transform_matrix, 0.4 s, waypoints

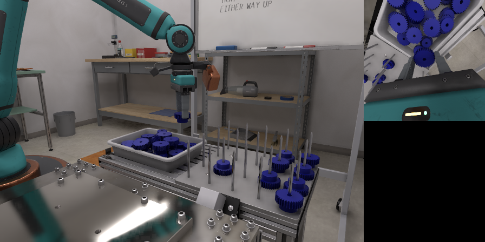R 743 127 129, 0 0 -100, -54 84 0, 50. Camera 960 -615 300, -27 93 -25, 96 28 -1
matrix: -0.839 -0.544 -0.002 0.743 -0.544 0.839 -0.001 0.127 0.002 0.001 -1.000 0.129; gripper: 0.050

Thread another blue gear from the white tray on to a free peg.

matrix: -0.955 -0.297 -0.004 0.810 -0.297 0.955 -0.002 0.060 0.004 -0.001 -1.000 0.148; gripper: 0.040
